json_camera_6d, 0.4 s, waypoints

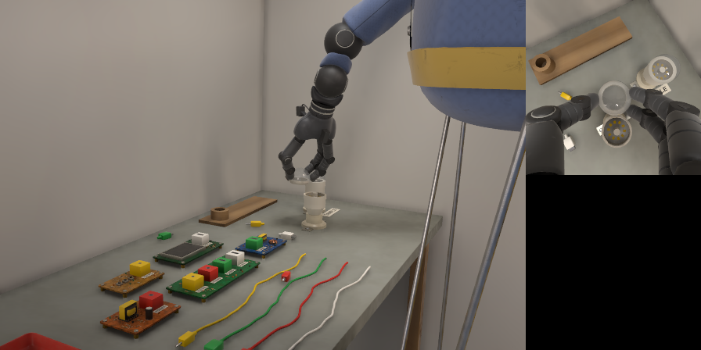R 100 -8 1405, -23 80 55, 87 -8 48, 42, tips 0 -32 176, 15 33 178, -15 32 178. Base. Camera 408, 2 -98 -20
{"arm": {"position": [0.100, -0.008, 1.405], "rotation": [-0.432, -0.589, 0.683, 0.873, -0.082, 0.481], "gripper": 0.042, "thumb": [0.000, -0.032, 0.176], "index": [0.015, 0.033, 0.178], "middle": [-0.015, 0.032, 0.178]}, "base": [0.000, 0.000, 0.000]}

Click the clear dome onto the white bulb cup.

{"arm": {"position": [0.128, 0.008, 1.370], "rotation": [-0.433, -0.586, 0.685, 0.874, -0.087, 0.478], "gripper": 0.027, "thumb": [0.000, -0.018, 0.172], "index": [0.015, 0.021, 0.175], "middle": [-0.015, 0.020, 0.175]}, "base": [0.000, 0.000, 0.000]}
